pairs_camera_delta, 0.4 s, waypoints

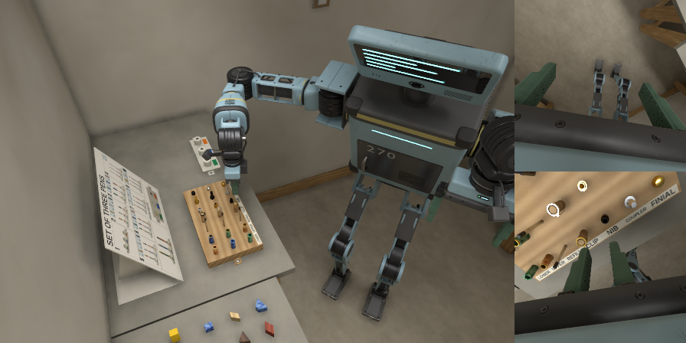R -74 55 1220, 3 73 68, 0 -68 73, 25. L 408 110 712, 2 73 68, -85 -34 40, 110. Base. Camera 988, -2 -73 -68

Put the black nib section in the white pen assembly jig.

R: position x=-18 y=+32 z=+47 rotation rx=-0.2 ry=-0.5 rz=+0.4 | L: position x=+0 y=+0 z=+0 | base forward=+0 left=+0 turn_left=+0.0
